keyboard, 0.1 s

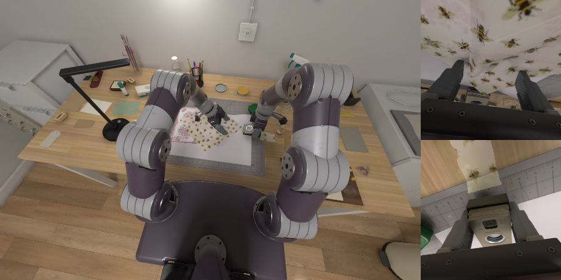R 230 642 424, 1 100 -1, -29 0 -96, 56. L 82 662 468, 60 80 -9, 16 0 99, 82. Base. Camera 684, 0 87 50, 100 0 0

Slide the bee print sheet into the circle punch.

R> a1 x10 L> x1
